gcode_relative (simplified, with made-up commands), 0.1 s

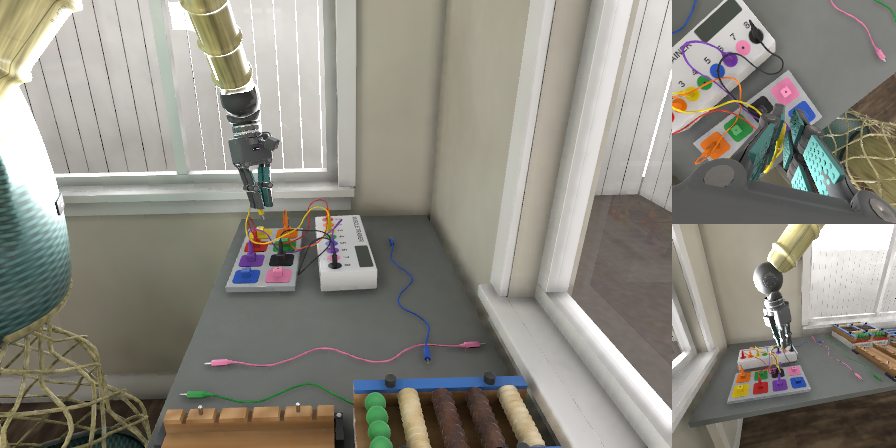R 594 17 195, 6 -23 -97, -97 -26 0, 11. Camera 391 -962 574, 34 85 -41, 93 -38 -2

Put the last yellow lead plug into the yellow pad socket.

G91 G1 X5.6 Y18.2 Z-2.4 A4.0 B1.7 C5.4 S0.0
